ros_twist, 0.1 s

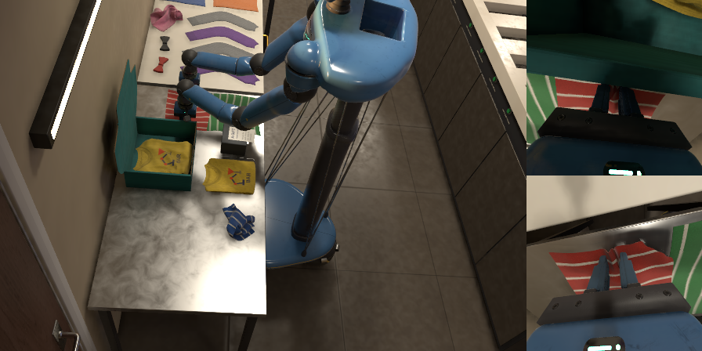R 593 -195 13, 0 -1 -100, -97 -23 0, 22. L 547 -3 13, 0 0 -100, 97 23 0, 20. Base. Camera 52 1448 1653, 4 -62 -79, -96 -23 13

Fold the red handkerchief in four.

right_twist: {linear: {x: -0.004, y: 0.000, z: 0.000}, angular: {x: 0.00, y: 0.00, z: 0.00}}
right_gripper: {position: 0.019}
left_twist: {linear: {x: -0.004, y: 0.000, z: 0.000}, angular: {x: 0.00, y: 0.00, z: 0.00}}
left_gripper: {position: 0.017}
cmd_vel: {linear: {x: 0.000, y: 0.000}, angular: {z: 0.00}}
